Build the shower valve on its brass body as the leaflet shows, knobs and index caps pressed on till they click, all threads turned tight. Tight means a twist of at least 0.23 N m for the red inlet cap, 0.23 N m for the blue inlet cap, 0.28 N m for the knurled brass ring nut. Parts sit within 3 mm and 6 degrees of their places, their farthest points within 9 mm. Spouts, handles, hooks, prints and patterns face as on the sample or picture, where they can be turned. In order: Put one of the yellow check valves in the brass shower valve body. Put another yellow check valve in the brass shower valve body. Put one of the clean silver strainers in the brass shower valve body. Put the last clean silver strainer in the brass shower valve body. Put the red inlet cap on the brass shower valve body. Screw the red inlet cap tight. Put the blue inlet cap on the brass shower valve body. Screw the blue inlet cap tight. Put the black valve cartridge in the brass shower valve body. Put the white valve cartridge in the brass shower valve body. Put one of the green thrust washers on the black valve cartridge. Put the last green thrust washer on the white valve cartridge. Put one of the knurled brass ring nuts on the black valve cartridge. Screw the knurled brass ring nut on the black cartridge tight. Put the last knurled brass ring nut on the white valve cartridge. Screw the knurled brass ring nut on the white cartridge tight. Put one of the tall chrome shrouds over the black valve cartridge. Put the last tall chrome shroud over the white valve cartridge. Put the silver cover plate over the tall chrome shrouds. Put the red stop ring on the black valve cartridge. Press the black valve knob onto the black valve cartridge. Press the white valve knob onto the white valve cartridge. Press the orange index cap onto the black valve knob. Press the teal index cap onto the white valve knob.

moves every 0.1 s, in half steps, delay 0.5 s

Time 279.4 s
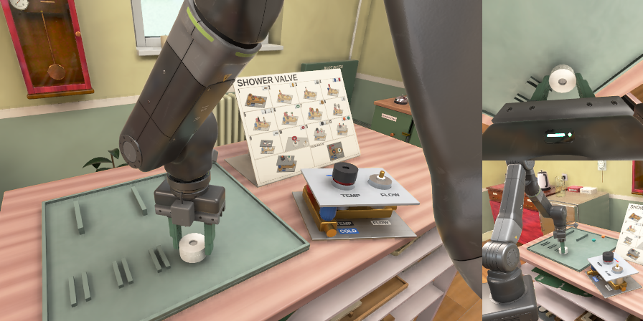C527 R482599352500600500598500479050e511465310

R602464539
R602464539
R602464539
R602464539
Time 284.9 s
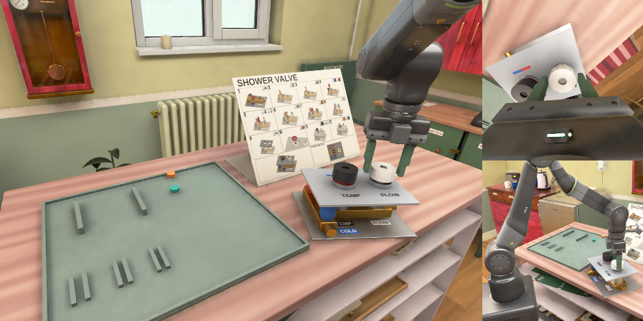C527 R582579391500600500598500479059e565457325

R415476520500484500500
R400498524500484500500
R394514526499484502500
R396518527499484502500
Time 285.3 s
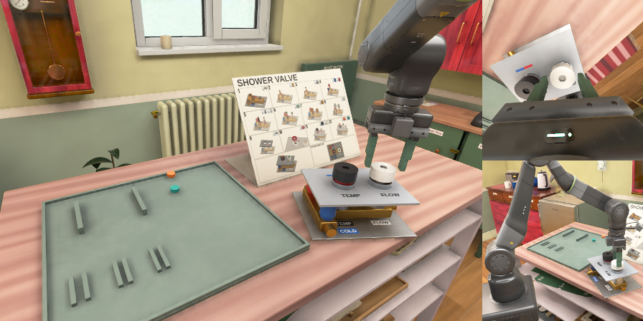C527 R581574391500600501598500479059e565456322

R396522527500484500500
R396522527502484501500
R397522525502484501500
R397522525502482501500
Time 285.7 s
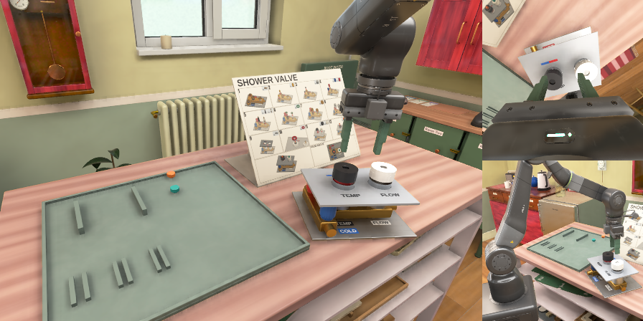C527 R568568395500600500599500488059e558455321

R397522525499482502500
R396522527499484502500
R397522525502484501500
R397522525502484501500
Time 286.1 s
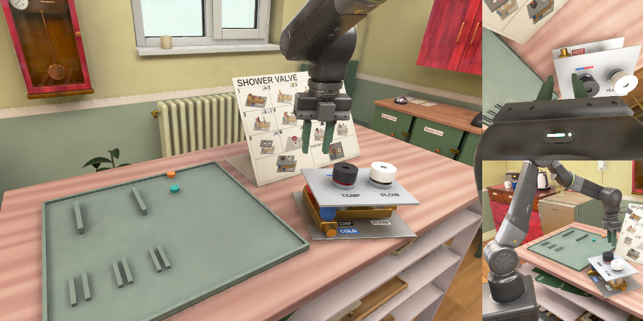C527 R545572401501600500600499500035e548460327

R397520525502484501500
R398522526500484500500
R398522526499484502500
R398522526501484503500
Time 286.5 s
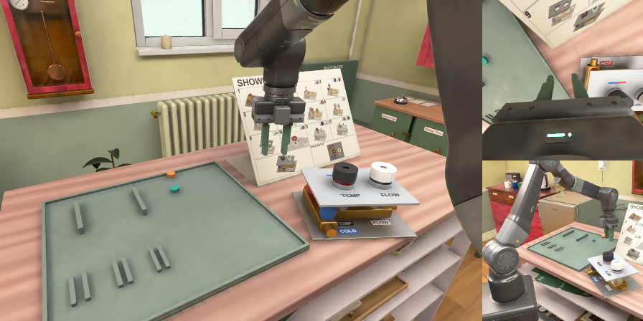C527 R520577408500600499599500514035e536467333

R397520525502484501500
R397522525502484501500
R398528526502484501500
R404532525500484500500
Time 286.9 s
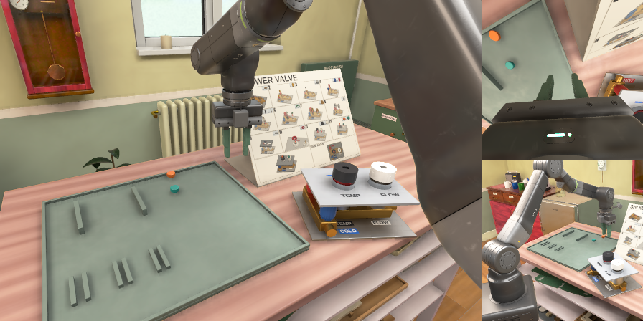C527 R497581414501600500597499526035e524476338

R422538520500484500500
R442542514501484503500
R467536507501486503500
R484530502502490501500
